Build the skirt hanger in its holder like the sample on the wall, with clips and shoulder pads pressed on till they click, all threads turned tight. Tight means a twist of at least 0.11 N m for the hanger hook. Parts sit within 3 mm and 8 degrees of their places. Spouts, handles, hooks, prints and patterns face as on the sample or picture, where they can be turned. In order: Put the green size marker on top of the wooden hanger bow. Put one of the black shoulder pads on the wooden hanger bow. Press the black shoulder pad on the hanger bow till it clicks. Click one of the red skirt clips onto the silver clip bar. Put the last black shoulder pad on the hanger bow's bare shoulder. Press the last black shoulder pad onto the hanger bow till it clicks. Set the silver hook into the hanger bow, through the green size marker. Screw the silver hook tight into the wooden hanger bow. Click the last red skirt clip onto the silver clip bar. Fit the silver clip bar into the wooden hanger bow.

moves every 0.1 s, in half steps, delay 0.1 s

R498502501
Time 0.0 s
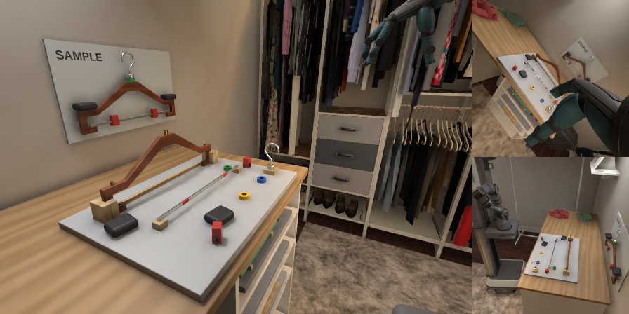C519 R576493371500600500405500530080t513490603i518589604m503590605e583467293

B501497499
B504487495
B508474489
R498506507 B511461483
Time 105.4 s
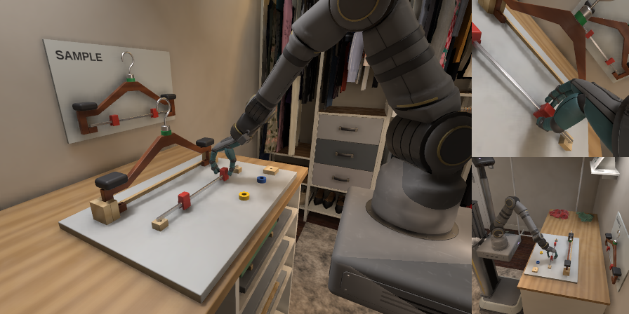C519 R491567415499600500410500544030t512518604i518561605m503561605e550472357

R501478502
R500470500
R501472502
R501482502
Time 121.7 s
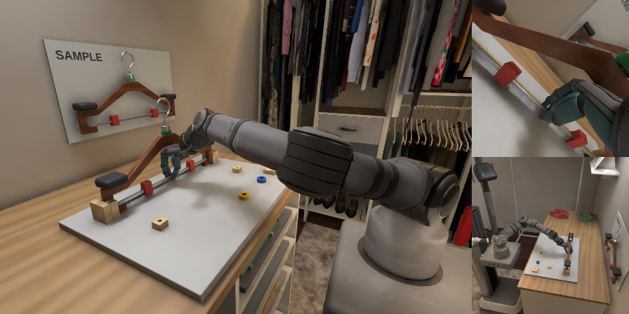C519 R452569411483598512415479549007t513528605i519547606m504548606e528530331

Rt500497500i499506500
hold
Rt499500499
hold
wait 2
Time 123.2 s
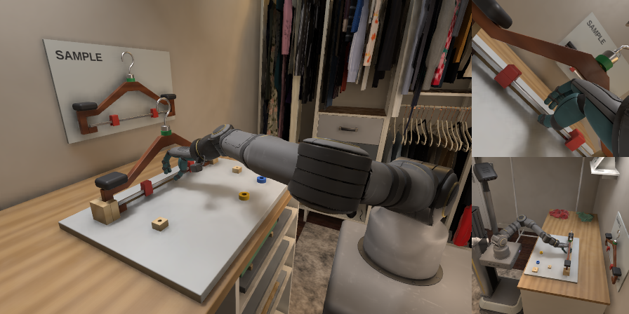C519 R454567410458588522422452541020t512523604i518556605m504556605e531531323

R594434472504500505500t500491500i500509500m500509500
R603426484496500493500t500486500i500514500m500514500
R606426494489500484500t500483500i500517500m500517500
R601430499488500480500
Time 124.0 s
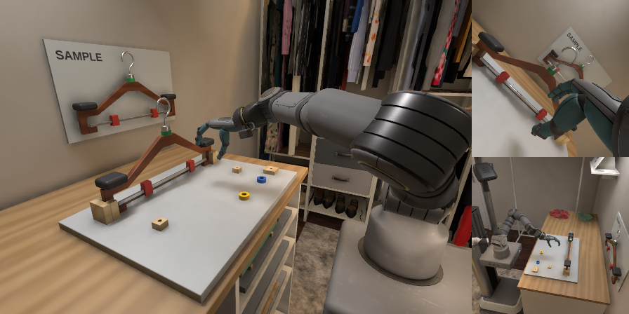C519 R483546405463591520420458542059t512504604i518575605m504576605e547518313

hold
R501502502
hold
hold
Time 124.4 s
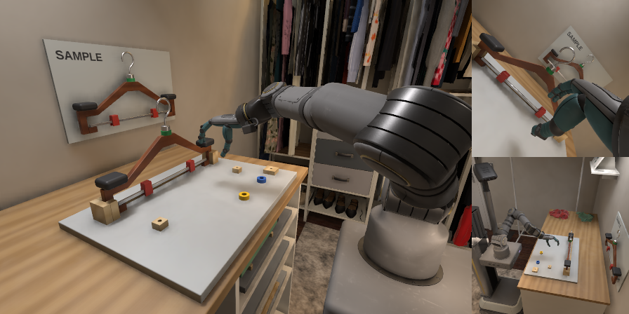C519 R485545405464591519419460543060t512503604i518575605m504576605e548516314

hold
hold
hold
hold
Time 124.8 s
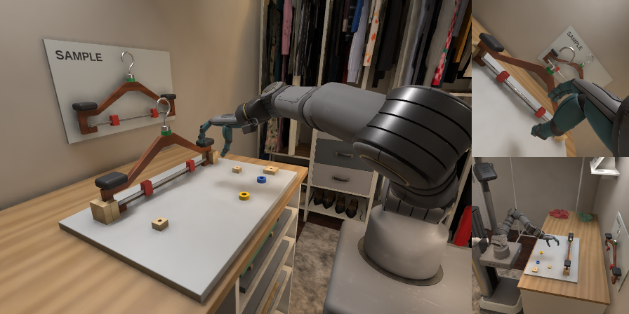C519 R484545405464591519419460543060t512503604i518575605m504576605e548516314

hold
hold
hold
hold
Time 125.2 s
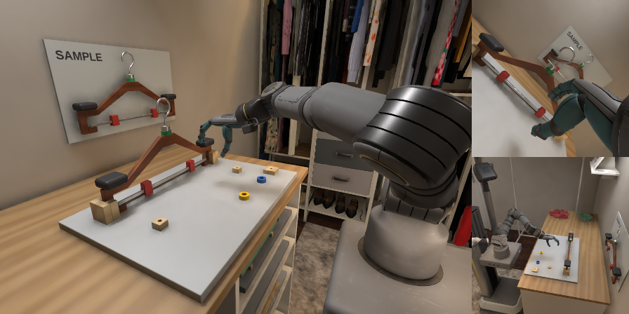C519 R484545405464591519419460543060t512503604i518575605m504576605e548516314

done
